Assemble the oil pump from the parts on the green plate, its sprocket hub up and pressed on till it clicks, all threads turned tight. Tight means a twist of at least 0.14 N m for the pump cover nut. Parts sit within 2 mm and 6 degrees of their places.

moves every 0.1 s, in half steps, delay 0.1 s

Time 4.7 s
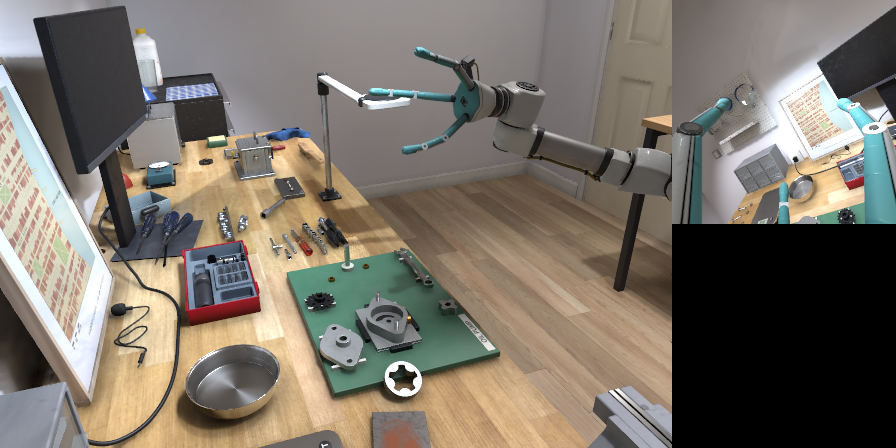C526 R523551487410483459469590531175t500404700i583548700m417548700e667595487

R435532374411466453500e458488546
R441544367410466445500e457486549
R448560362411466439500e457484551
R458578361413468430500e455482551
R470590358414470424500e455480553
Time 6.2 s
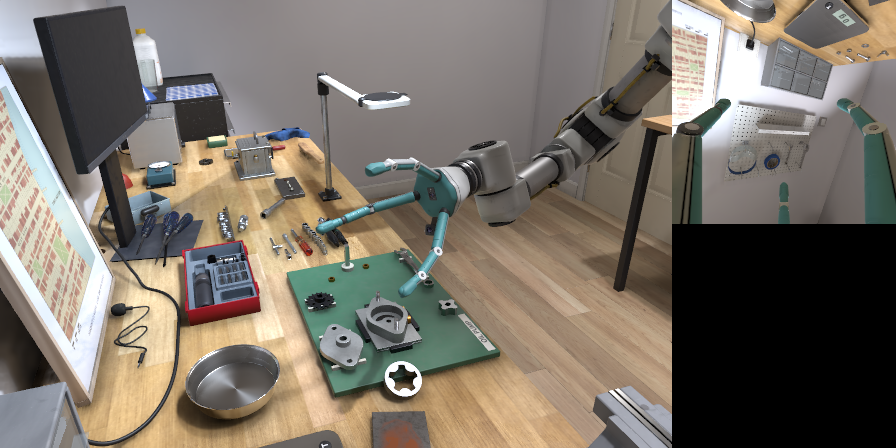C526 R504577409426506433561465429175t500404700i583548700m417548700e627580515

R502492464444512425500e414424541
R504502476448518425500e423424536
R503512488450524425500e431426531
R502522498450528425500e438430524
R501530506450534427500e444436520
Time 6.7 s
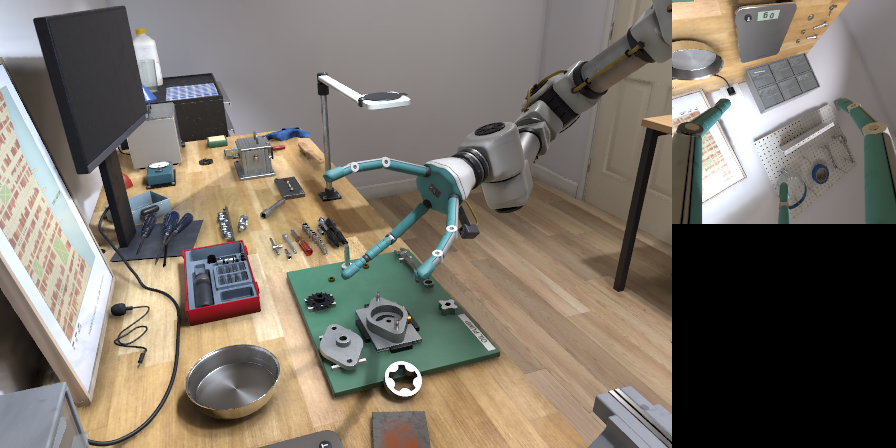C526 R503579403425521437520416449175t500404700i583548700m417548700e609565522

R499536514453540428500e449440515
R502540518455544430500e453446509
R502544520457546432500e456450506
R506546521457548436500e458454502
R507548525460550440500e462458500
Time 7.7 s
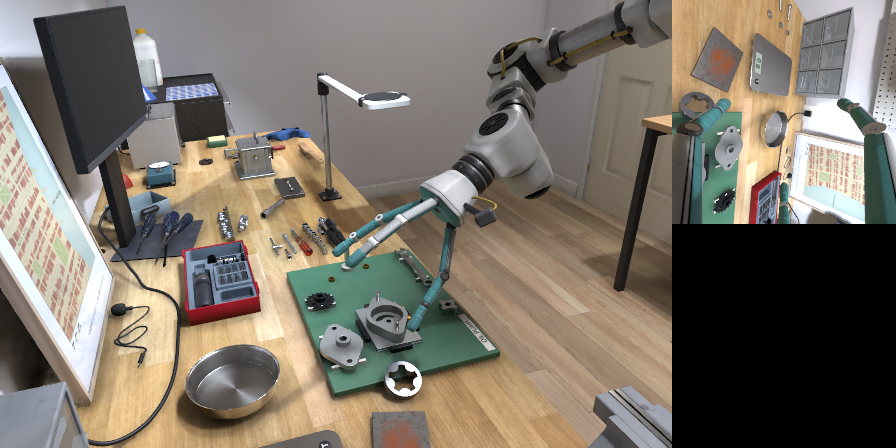C526 R505600415426558466433431526175t500404700i583548700m417548700e590547524

R517534545481550470500e480468502
R519530546485548473500e482470502
R517526545488544477500e486472501
R519522544490540479500e490474503
R518518540490538483500e490476503
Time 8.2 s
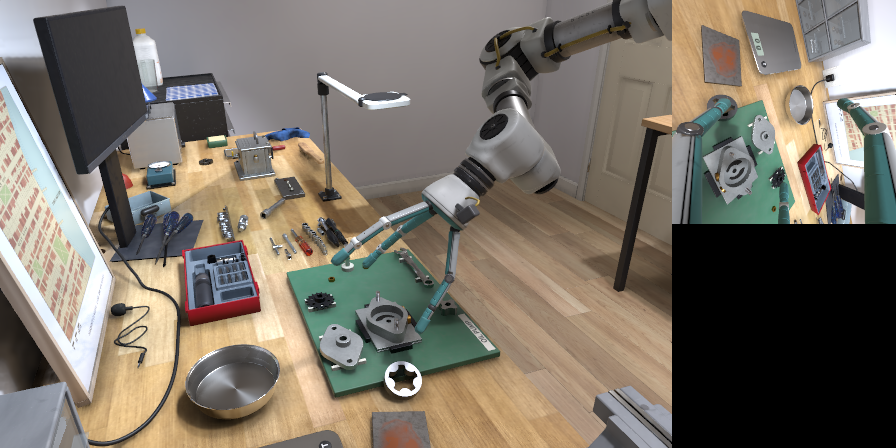C526 R508608426431570483435450558175t500404700i583548700m417548700e585540523

R518516538493534487500e492478503
R513512533495530490500e492480503
R511508529497524492500e494482503
R510506523497520494500e496486502
R510504517497514494500
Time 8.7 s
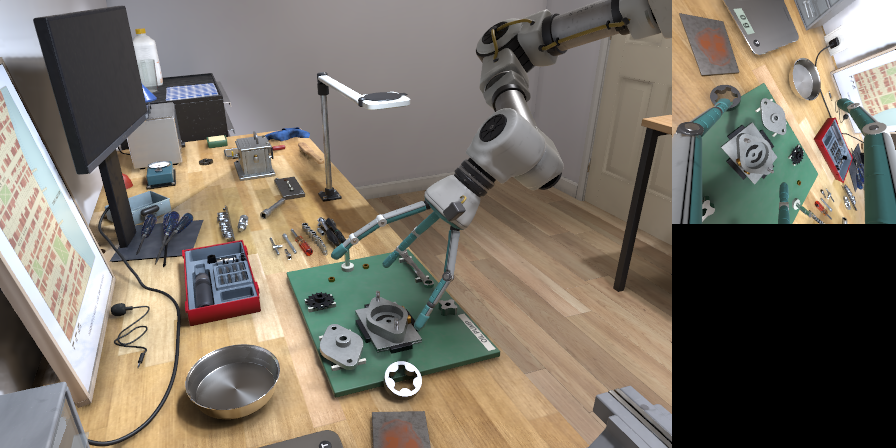C526 R511612435434575494446459574175t500404700i583548700m417548700e583536523

R507502509500510496500
hold
hold
hold
R502496500
hold
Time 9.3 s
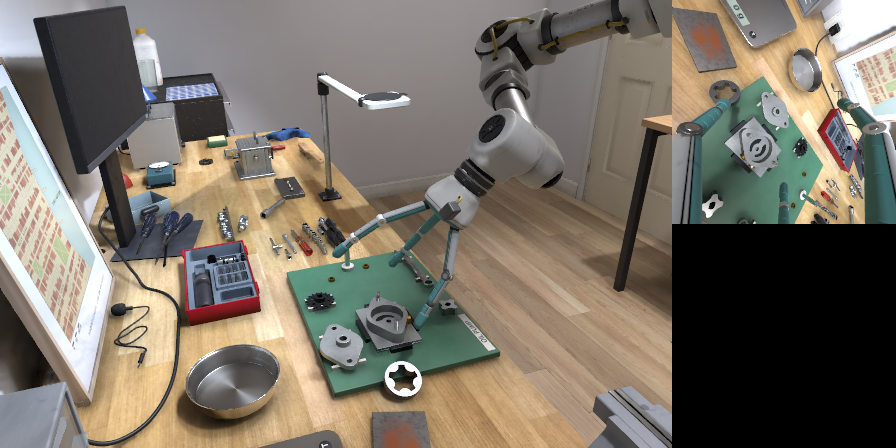C526 R512613437436577498450460577175t500404700i583548700m417548700e583536523

R504498498t500504500i497498500m503498500
R505500489502500498500t500509500i492495500m508495500
R506504479506498495500t500512500i490494500m510494500
R507506469509498491500t500511500i490495500m510495500
R506510463513498489500t500511500i490495500m510495500
R506510461515498484500t500511500i490495500m510495500
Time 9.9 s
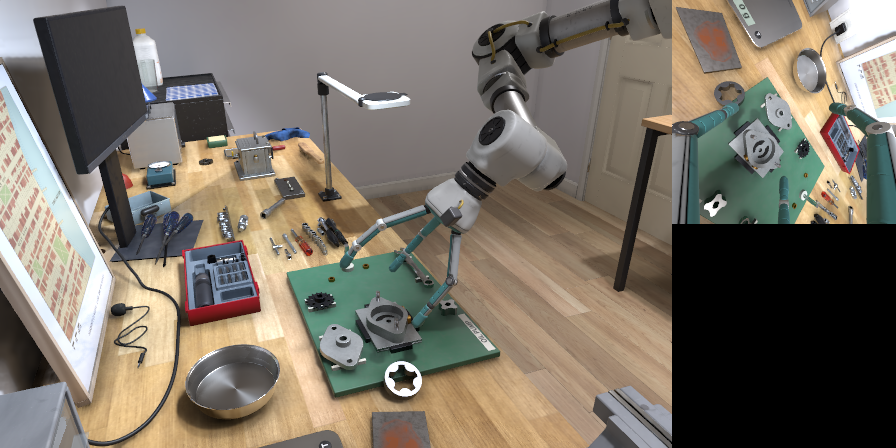C526 R513614434439579500448459575150t500418700i571541700m429541700e581537520

R506508463517496484500t500511500i491494500m509494500
R506508463516496482500t500511500i491494500m509494500e461502452
R507506465516496482500t500511500i491494500m509494500
R505508467516496482500t500511500i490495500m510495500
R507508467518496482500t500511500i490495500m510495500
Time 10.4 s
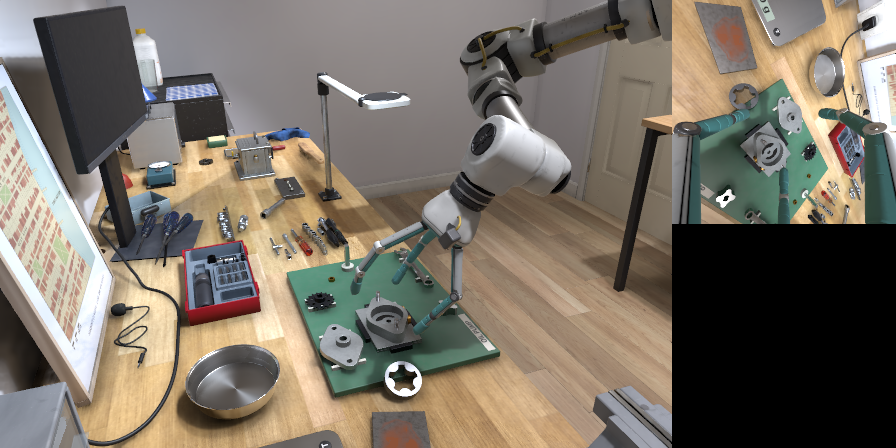C526 R514617427448585508441458569115t500437700i556532700m444532700e572539510

R505506469516496482500t500511500i490494500m510494500
R505506467516496482500t500511500i490494500m510494500
R505506469516496482500t500512500i490494500m510494500
R505506469516496482500t500503500i497498500m503498500
R505508469516496480500t500501500i499500500m501500500
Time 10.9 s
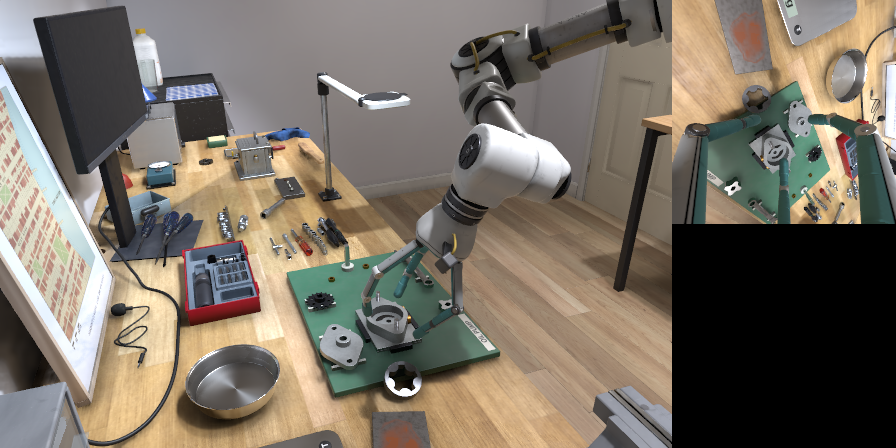C526 R516620421460590517433458562079t500455700i540523700m460523700e565540498

R505508469514496480500t500502500i497498500m503498500
R505508467514496480500t500506499i494496499m506496499
R505508467514494480500t500501500i499500500m501500500e476494442
R505508467514494480500t500501500i499500500m501500500
R505508467514494482500
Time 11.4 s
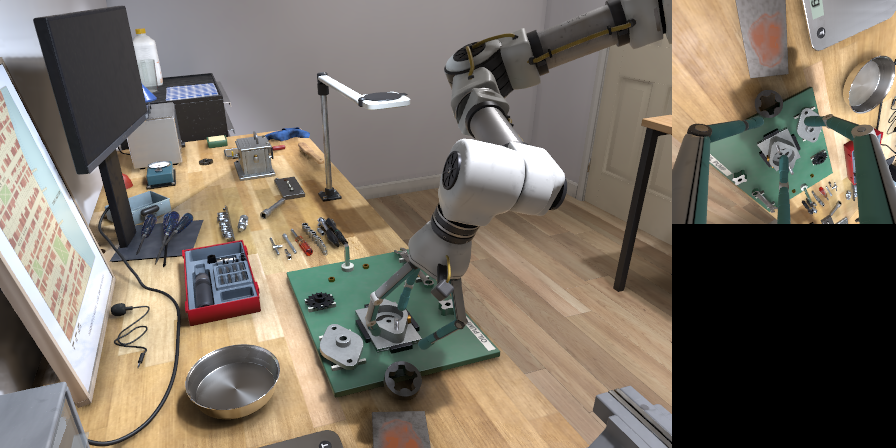C526 R517622415472592526425462555073t500457699i537522699m463522699e560541485

R507512467514496480500
R505516465514496480500
R505522465514496480500
R505528467512496483500
R504534476509496487500
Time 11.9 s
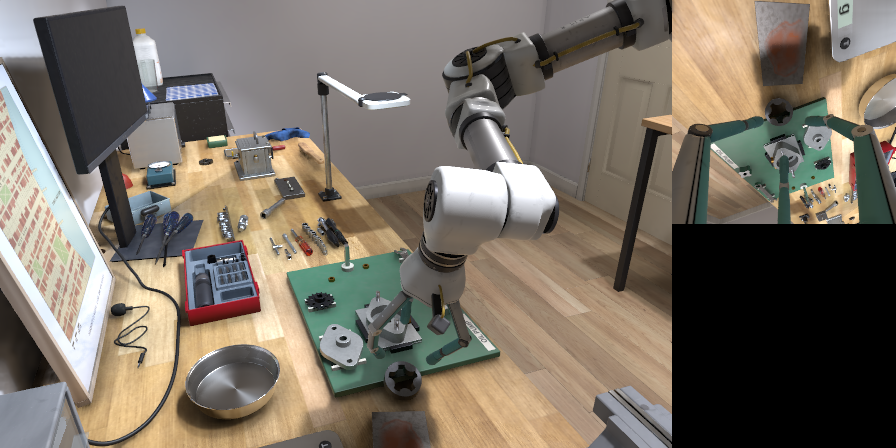C526 R518626409485592535419468548072t500458700i537522700m463522700e556541471

R503536486505498493500
R502534496
R500528502
R500522504
R500516504
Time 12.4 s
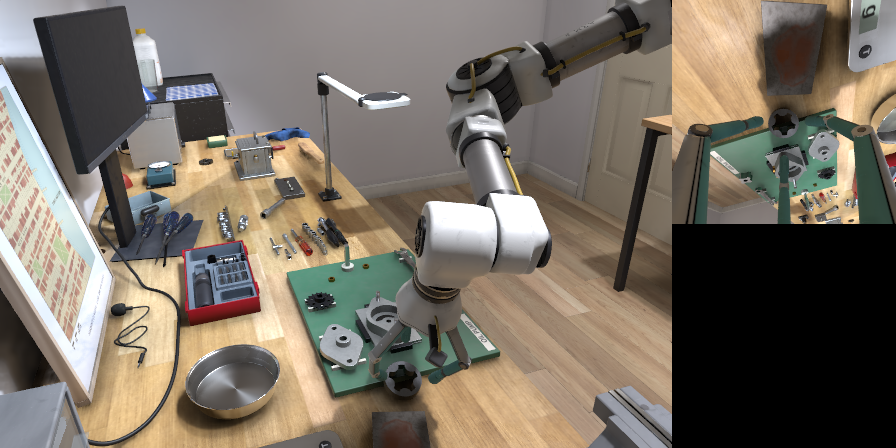C526 R518633407489592538417470547072t500458700i537522700m463522700e557545464

R502508502500500500500
hold
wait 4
R504496498
R504494498
hold
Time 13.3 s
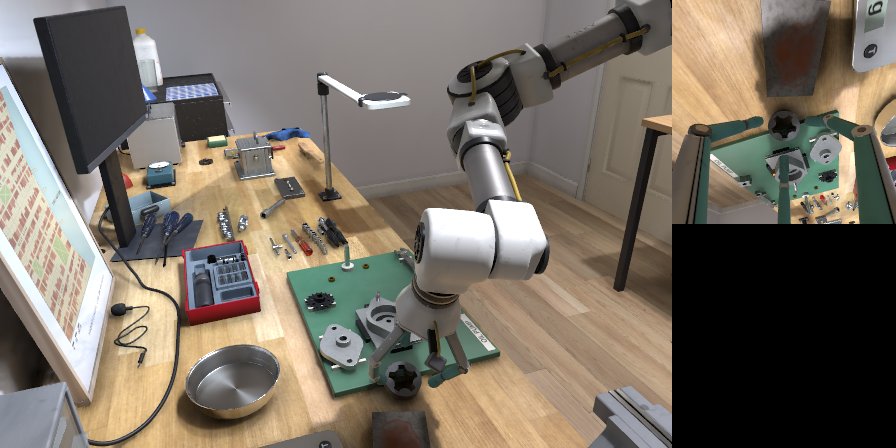C526 R518635408489592538417470547072t500458700i537522700m463522700e557546464

R504496498
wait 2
R500510504
R499522508
R497536514e504508504
R498540516
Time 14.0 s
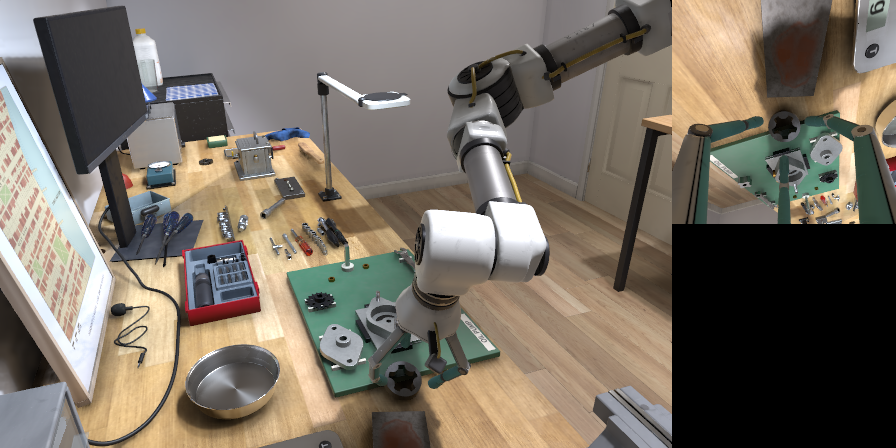C526 R518636408489592538417470547072t500458700i537522700m463522700e557546464

R497536514
R499526510
R501514506
hold
hold
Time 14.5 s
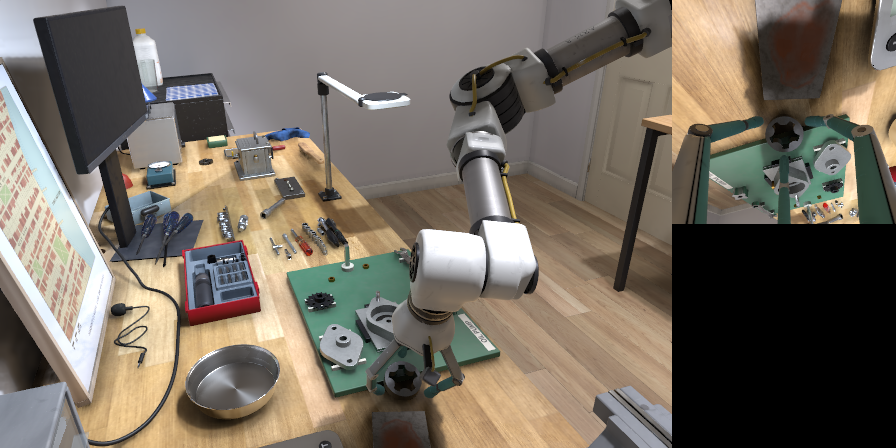C526 R517644411489592538417471547072t500458700i537522700m463522700e558548464

hold
Rt500503500i498498500m502498500
Rt500505500i496497500m504497500
Rt500505500i496497500m504497500
Rt500505500i495498500m505498500
Rt500505500i495498500m505498500
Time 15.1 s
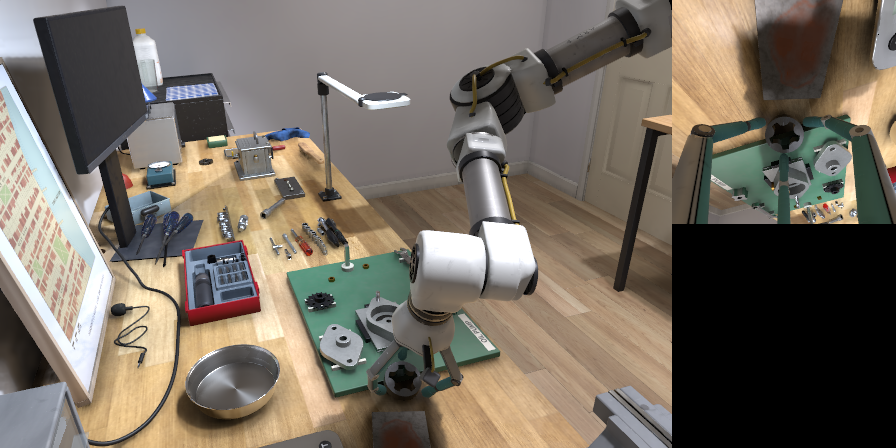C526 R517644411489592538417470547064t500462700i534519700m466519700e559548465

Rt500505500i495497500m505497500
Rt500505500i496497500m504497500
Rt500505499i494496499m506496499
Rt500513497i484491496m516491496
Rt500520494i474485492m525485492
R502494500t500522494i473484491m527484491
R502480500i473484491
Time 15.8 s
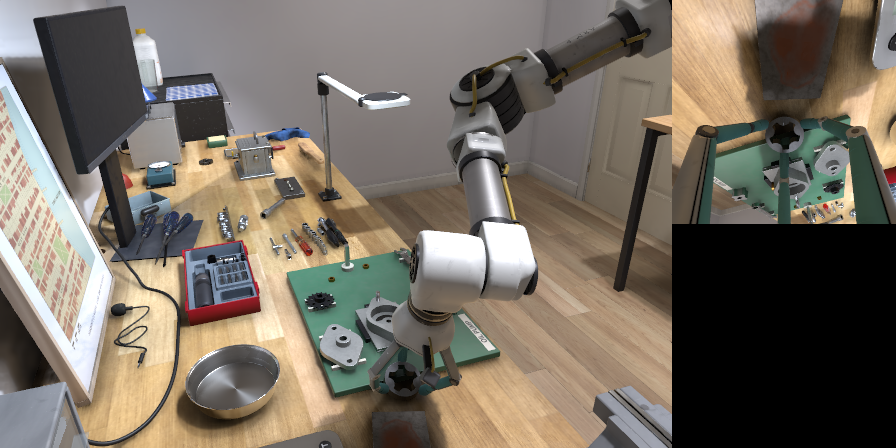C526 R517644411489592538417471547054t500468699i529517700m471517700e559548465

R502460500498500500500t500520495
R502434502494500499500
R501414510488502497500
R498410538479504494500e497452591
R495418571473506493500
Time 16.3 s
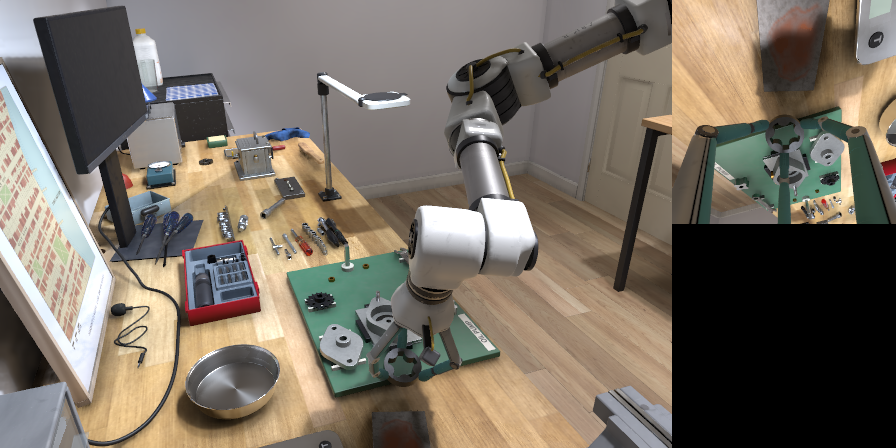C526 R517635411489593535416472548053t500468699i529517699m471517699e558545469

R492442605467508491500
R492468623465510491500
R489486632467508491500
R489496630469508491500e566466634
R491510611475506492500e557472603
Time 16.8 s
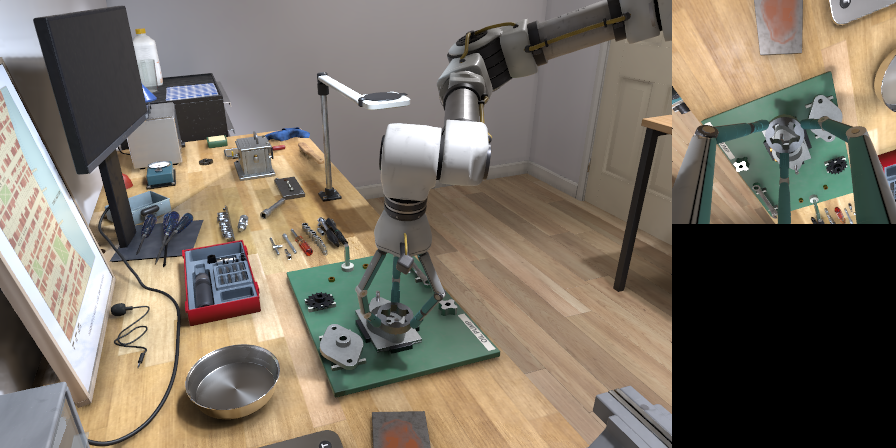C526 R516625431496599513418489557053t500468699i529517699m471517699e564537499

R495524587481504496500e545482572
R497536551490502497500
R498536524
R501526506
hold
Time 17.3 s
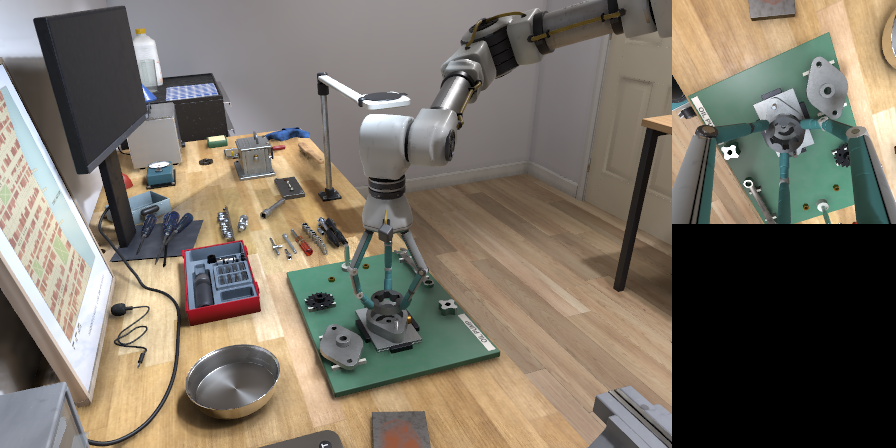C526 R514631447500600500420500560053t500468699i529517699m471517699e573534514

hold
hold
R504498500502500504500
R504500500
R504504500502498504500
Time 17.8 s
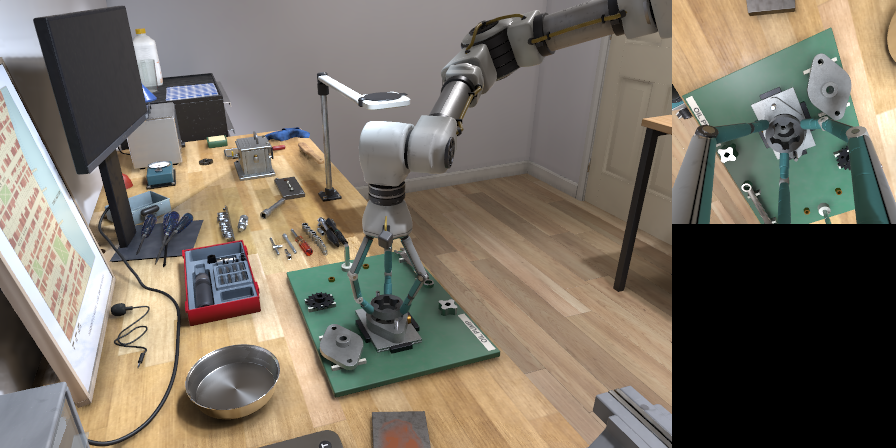C526 R514633447499600501420499560053t500468699i529517699m471517699e573534513

R504504498
R502506498
R502506498
R502506500
R502506500
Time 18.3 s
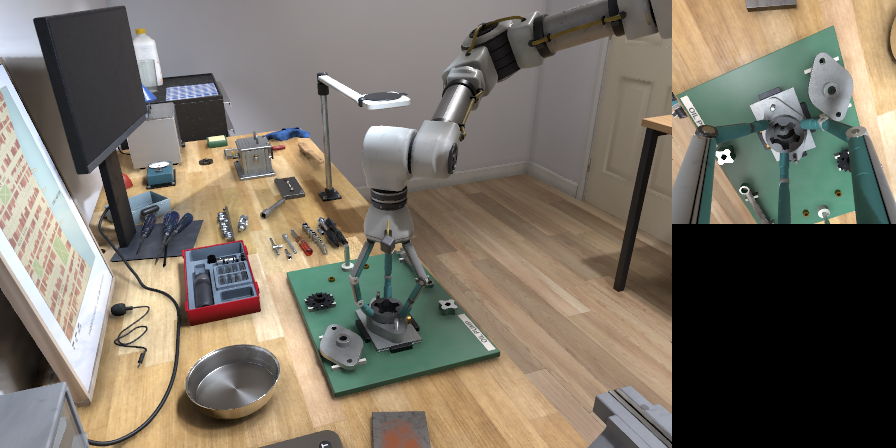C526 R514635447498600501419498559053t500468699i529517699m471517699e573535513

R502506500
R504508498
R504504498
hold
hold
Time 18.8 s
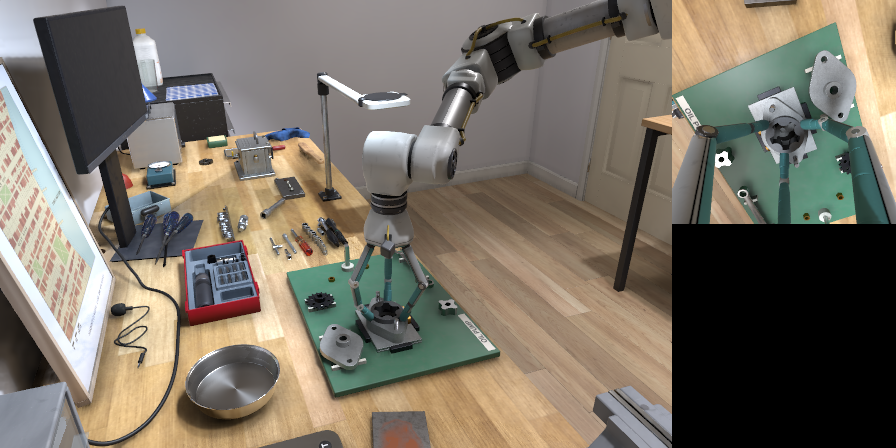C526 R514636447498600501419498559053t500469699i529518699m471517699e573536513

hold
Rt500519495i473484491m527485491
R504500498
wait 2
Rt500509498i486492496m514492496
R504498500t500499500i500499500m500499500
R504496500i501500500m499500500
R504492500t500498500i501501500m499501500
R504478498t500498500i501501500m499501500
R506460499t500497500i502501500m498501500
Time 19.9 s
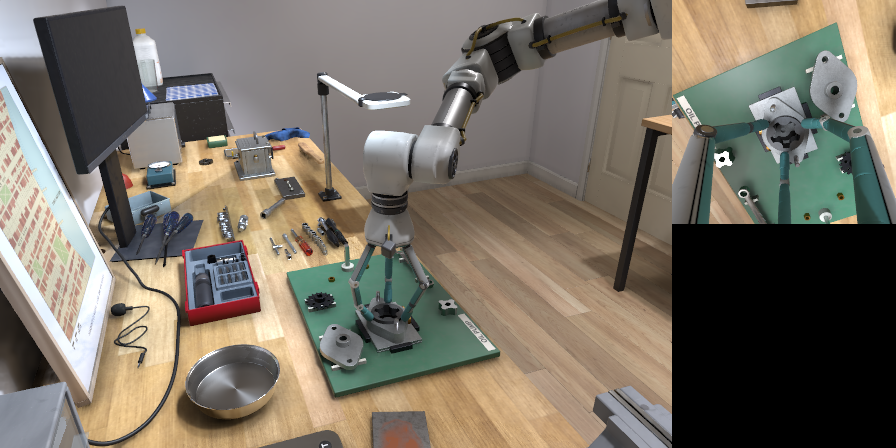C526 R515636447498600501419498559057t500467699i531519699m470519699e573536513

R519442504500502500500t500494500i504502500m495502500
R539432512500504500500t500495501m496501500
R569444525500508500500t500496501
R598466536500510498500i501500500
R617486543498510496500e563466572
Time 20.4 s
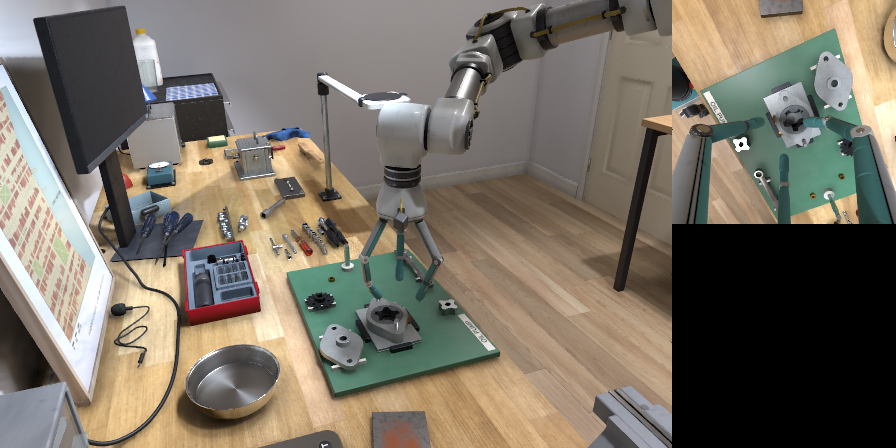C526 R522625450498600501421498561067t500460700i534521699m466520699e577532519

R617498543498510496500e565462570
R602516536
R579534528500506498500
R550544517
R525542508
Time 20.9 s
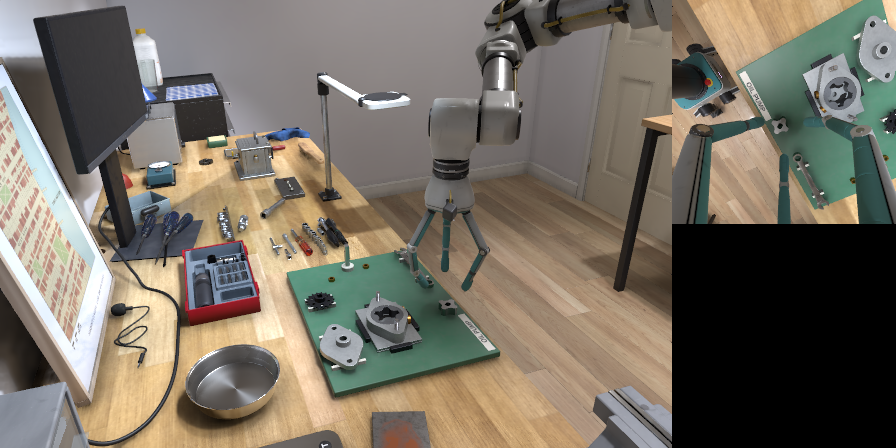C526 R543628458499600500425500566067t500460700i535520699m465520699e588526531

R510528501
hold
hold
hold
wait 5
R500510500t500505500i496497500m504497500
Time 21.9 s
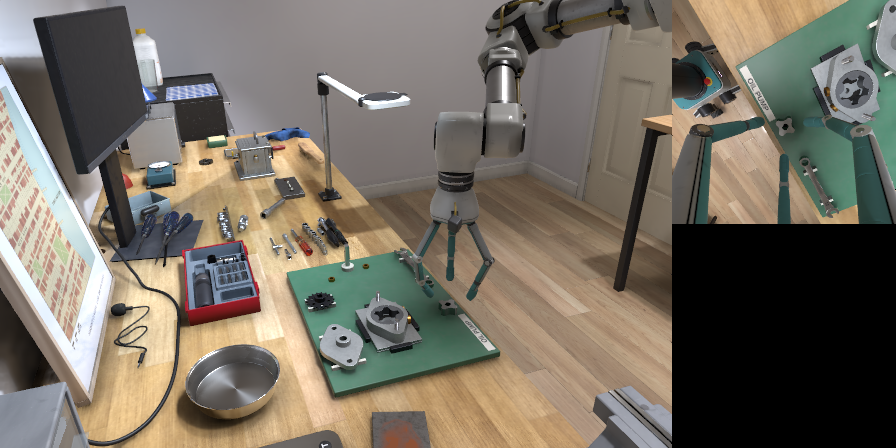C526 R545633459500600500425500566067t500460700i535520699m465520699e590527531

R500524500500498500500
R500538498t500505500i496497500m504497500
R500542498t500505500i496497500m504498500
R502536498500498500500t500504499i496498499m504498499
R502528500t500508498i491495498m509495498
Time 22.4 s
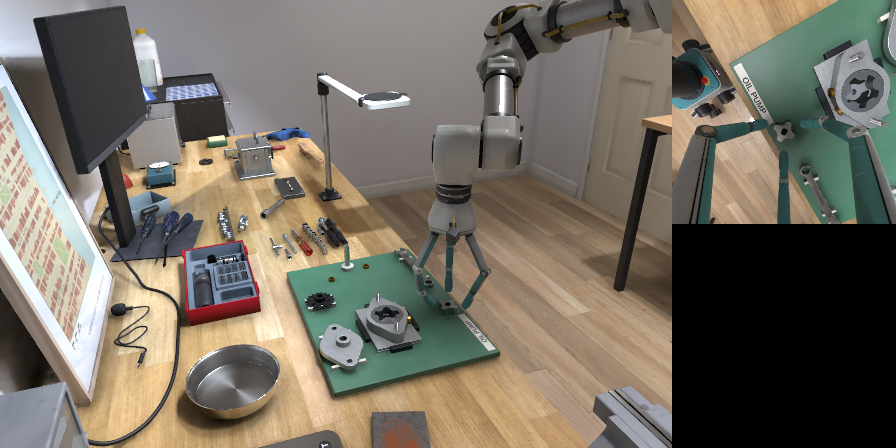C526 R544639459500600500424500565054t500467700i529517700m471517699e589530530

R502514498t500501500i499499500m501499500
R502506500t500504500i495497500m505497500
Rt500497501i503502501m497502501
hold
hold
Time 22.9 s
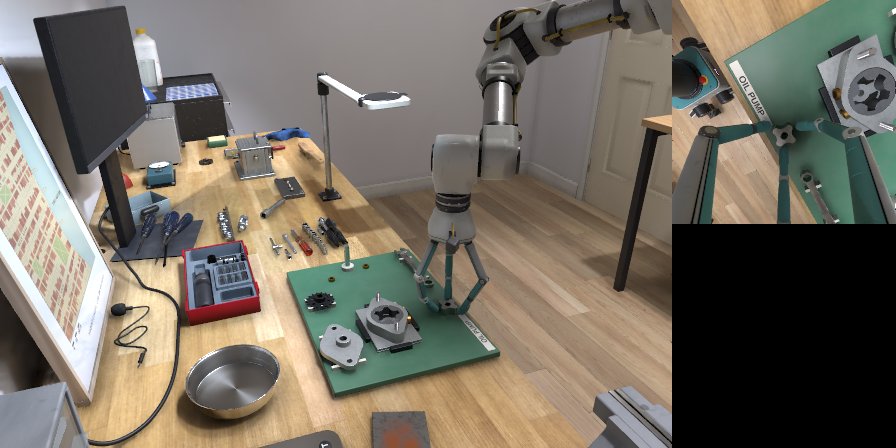C526 R544643459500600500424500565045t500470699i525514699m475514699e588532529

hold
Rt500505500i496498500m504498500
Rm504498500
hold
Rt500504500i496498500m503498500
Rt500504500m503498500
